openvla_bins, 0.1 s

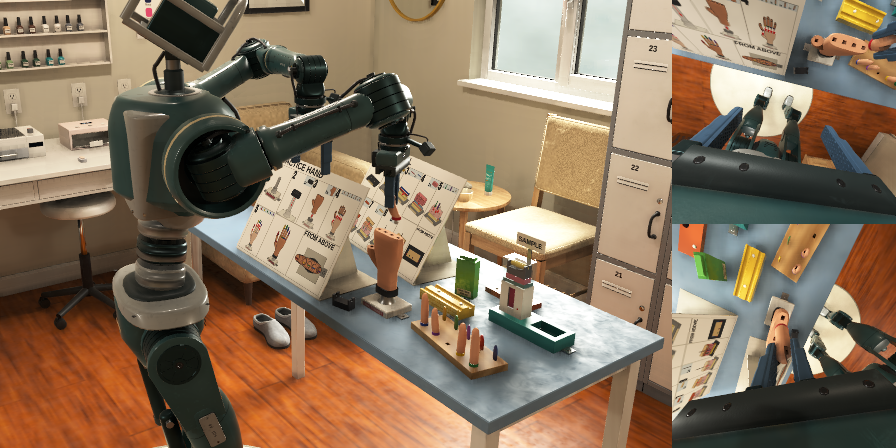R 125 -52 1681, -2 95 32, -36 30 -88, 19. L -58 -137 1677, -1 94 34, 59 29 -76, 110. Base. Camera 806, 1 -94 -35

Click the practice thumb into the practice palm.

120 124 140 128 152 137 1 128 128 128 128 128 128 254 128 128 128
